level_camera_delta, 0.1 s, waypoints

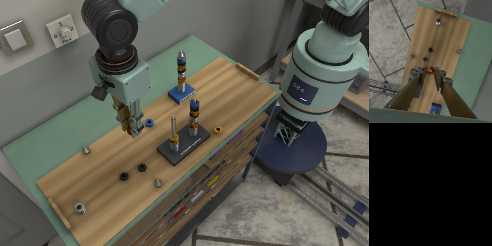R -150 656 480, -2 100 -1, -78 -1 63, 28. Camera 858, 0 80 60, 100 0 0

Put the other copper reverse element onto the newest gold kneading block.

R585459524501510498493
